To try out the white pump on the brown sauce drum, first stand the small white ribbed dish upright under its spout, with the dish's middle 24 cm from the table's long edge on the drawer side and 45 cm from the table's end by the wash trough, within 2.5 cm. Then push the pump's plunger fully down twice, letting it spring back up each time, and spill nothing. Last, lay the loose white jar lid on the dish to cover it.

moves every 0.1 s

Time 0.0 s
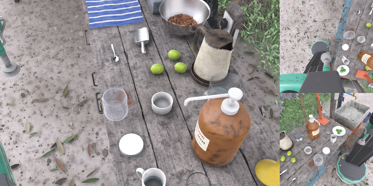C552 R423632371500600500586499551040e409526303

R501500501
R500501501
R500505501e500505500
R500510500e500510500
R501514500e500515499
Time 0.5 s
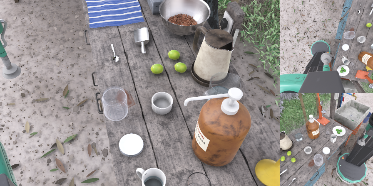C552 R423635371500600500586499551040e409528303

R501517501e500519499
R501522501e500522501
R500526501e500522502
R500527501e501522503
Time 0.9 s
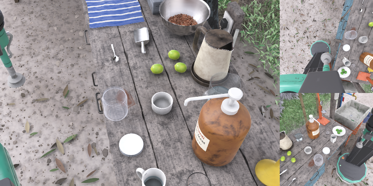C552 R423644371500600501586499551040e409536304

R500523500e500522501
R501521500e500521499
R501521500e500521500
R501522500e500521501
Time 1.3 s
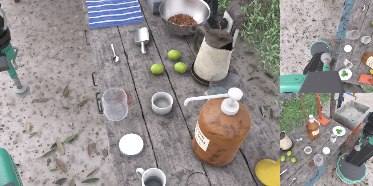C552 R423654371500600501586499551040e410545304

R500520501e500521500
R500520501e500521500
R500520501e500521499
R501522500e500521500
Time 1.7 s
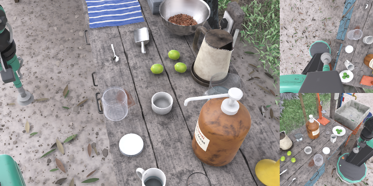C552 R423663371500600501586499551040e410554304

R501520500e500521500
R501519501e500521499
R500520501e500522499
R500522500e500522500
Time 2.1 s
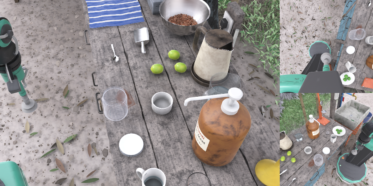C552 R423671371500600501586499551040e409563304

R500522500e500521500
R501521501e500521500
R501521501e500521500
R500522501e500521500
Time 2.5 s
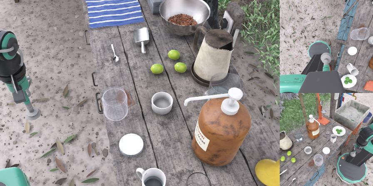C552 R423681371500600501586499551040e410572304

R500521500e500521500
R500520500e500521500
R501520501e500521500
R501520501e500521499
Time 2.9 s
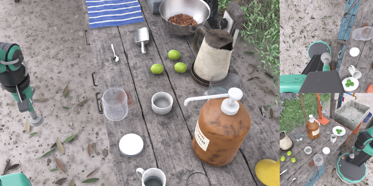C552 R423690371500600501586499551040e410581304

R501517500e500521498
R500512500e499519496
R500507501e500512498
R500503501
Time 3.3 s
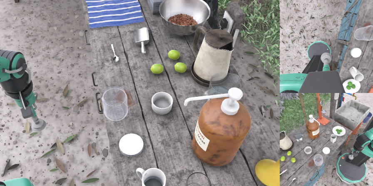C552 R423695371500600501586499551040e409589303

hold
hold
hold
R512503508501504500500
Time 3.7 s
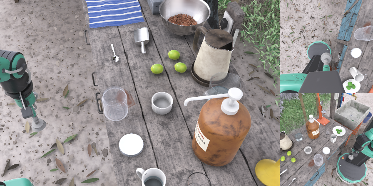C552 R423695371500600501586499550040e409589303

R525505515502509500500
R537507523504514500500
R544509527505516499500
R547510529505517499500
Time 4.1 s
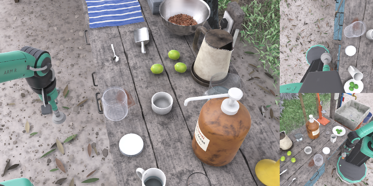C552 R439698381501600506595497532040e413590312

R547510529505517499500
R547509529505518499500
R547509529505518499500
R547509529506518498500
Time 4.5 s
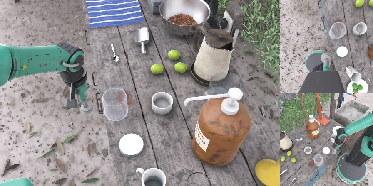C552 R460702393503599512600496506040e422593325

R547509528506517498500
R547509528505517499500
R546509529505517499500
R546509529505518499500
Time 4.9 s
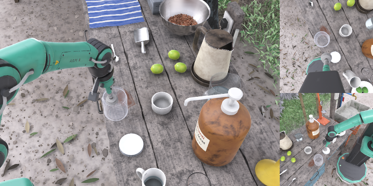C552 R480706405508598518598495480040e432600336

R546509528506518498500
R546509528506517498500
R546508528506517499500
R545510528505518499500
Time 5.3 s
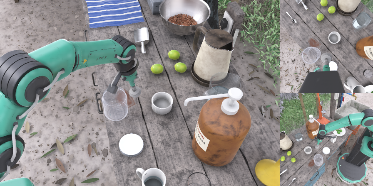C552 R500710417514597522589497455040e443610345

R542513527505518498500
R537519524505517498500
R533523522505515499500
R527529519503510499500
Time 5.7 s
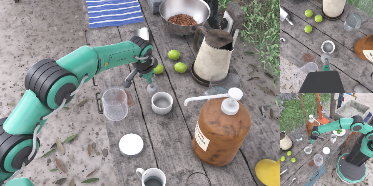C552 R516719427520595523576500435040e452625354

R522533517501504500500
R517537514
R513538512500499500500
R508535508500500500500
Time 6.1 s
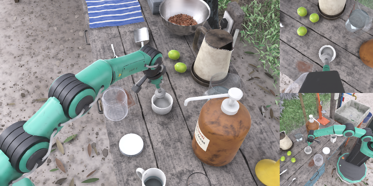C552 R523735433519596522576500434040e459644360

R505528506500500500500
R502514503
R500504501
hold
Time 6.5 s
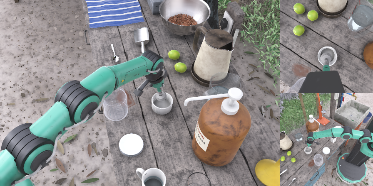C552 R524741435519596522575500434040e460653362

hold
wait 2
R499499499
R499498499
hold
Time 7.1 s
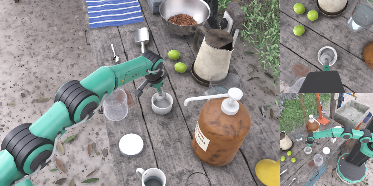C552 R524740435519596522575500434040e460653362

hold
hold
R500510498499500501500
R501520497498501501500
R501527497498501501500
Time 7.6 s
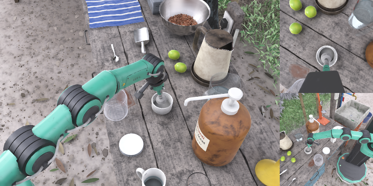C552 R524746434518596520575500434040e461657362

R500524499499500501500
R499524498
R499520499
R499516499500500500500
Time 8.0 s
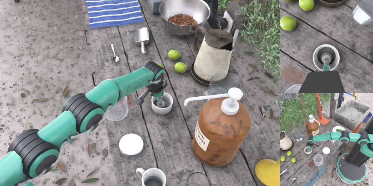C552 R524756434517597519575500434040e461667363

R499512500
R499508499
hold
hold
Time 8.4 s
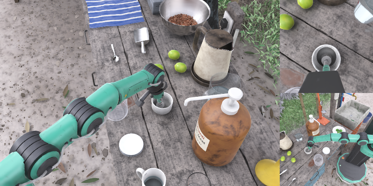C552 R525758434517597519575500434040e461672363

R498501498500500500460
hold
R499501499
hold
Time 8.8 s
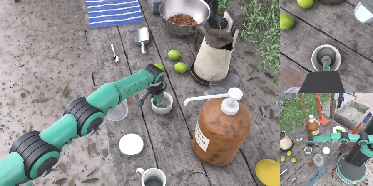C552 R524758434517597519575500434000e461672363

hold
hold
hold
hold
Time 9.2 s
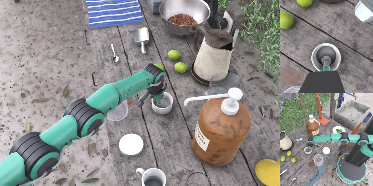C552 R524758433516597518575500434000e461673363

R501498502
R500490500501501499500
R500481497501503499500
R503478487502505498500
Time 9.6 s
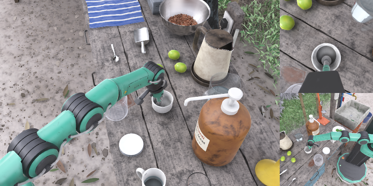C552 R524754432517597518573500432000e462667363

R505485473501506499500
R508493461501506499500
R510498455501507499500
R510501452501507499500
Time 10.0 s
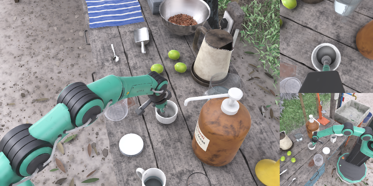C552 R528752415519597517566500425000e464648357

R510501452501507499500
R509502452500507499500
R509501452500507499500
R510501453500507499500
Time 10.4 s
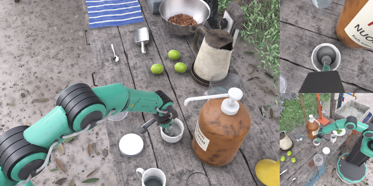C552 R532753394520597515558501419000e467639348

R509501454500507499500
R507501461500506499500
R505501472500504499500
R503500486
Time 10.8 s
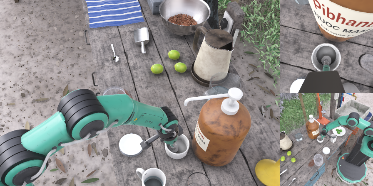C552 R535754379521597513552501415000e469635340

R500499496
R499498500
R499499501501500498500
hold
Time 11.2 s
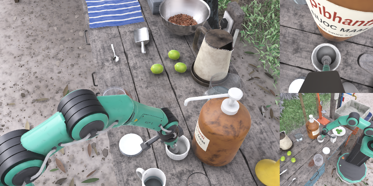C552 R535754379522597513552500415000e469634340

R499499500
R499499500
R498503499
R497508499
R497511499
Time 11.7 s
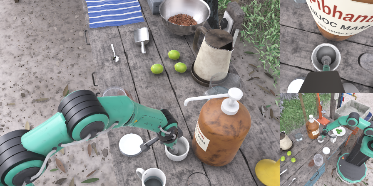C552 R534756378522597513552500415000e470635340

R498510500500500500530
R498505500
hold
hold
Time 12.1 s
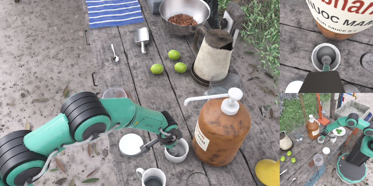C552 R534758378521597513552500415040e470637340

hold
R498501499500500499500
R498499499
R498490500
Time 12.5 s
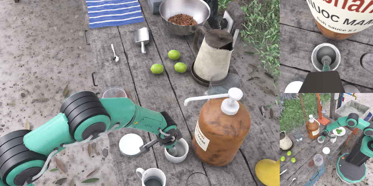C552 R534758378522597513552500415040e470636340

R499480500
R500471501501500499500
R500468501
R499467500501500499500
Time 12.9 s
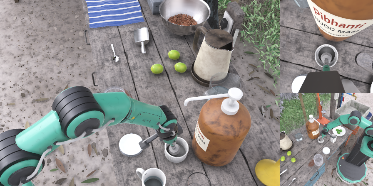C552 R534748378523596514552500415040e467629338

R497468499500500499500
R490466495501500498500
R483464492501500497500
R480465490502500497500
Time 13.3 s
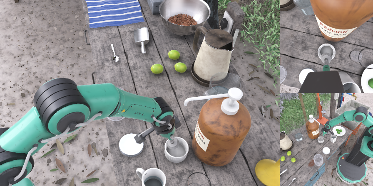C552 R530734377526595515552500415040e460618334

R482470491501500498500
R489483495501500499500
hold
R499500500
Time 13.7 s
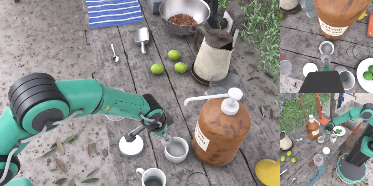C552 R526726374528594517552500415040e454611331

R500500500
hold
R499497500
R499492500e500492501
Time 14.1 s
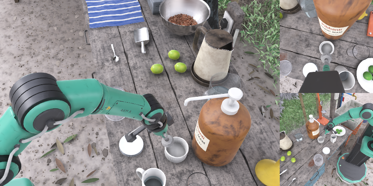C552 R526726374528595517552500415040e454611331

R499486500e501485501
R499481501e501480501
R499477500e500478500
R499472500e498475499
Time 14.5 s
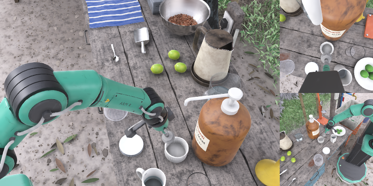C552 R526718374528595517552500415040e454603331

R499471500e498475499
R499474500e499476500
R499476500e500477500
R499478500e500478501
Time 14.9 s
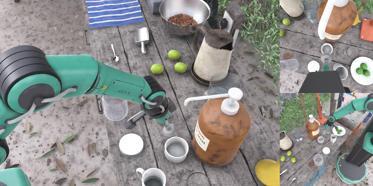C552 R526706374528595517552500415040e454592330

R499478501e500478501
R499477501e500478501
R499477500e500478500
R499478500e500479500
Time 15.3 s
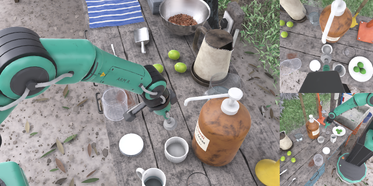C552 R526697374528595517552500415040e454583330

R499478500e500479500
R499478500e500479501
R499478500e500479500
R499480500e501480501
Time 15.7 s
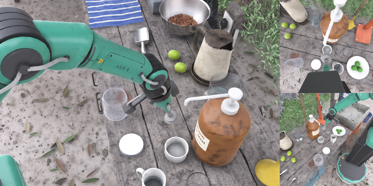C552 R526688374528595517552500415040e454574330

R499479500e501479501
R499478500e500478501
R499478500e500479501
R499483500e502481501
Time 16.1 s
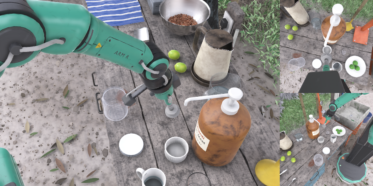C552 R526679374528595517552500415040e454565330

R499488501e502486502
R499494501e501493501
hold
hold
